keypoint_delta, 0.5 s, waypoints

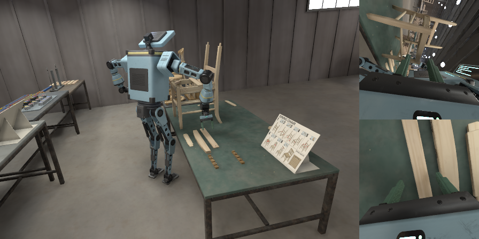R 199 846 1889, 8 92 -37, -98 1 -19, 82. L -505 572 2500, 99 0 -15, 0 -100 0, 44. Base. Camera 1517, -3 36 93, 100 8 0

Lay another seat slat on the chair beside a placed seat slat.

R502570482500500499500500499 L500500500
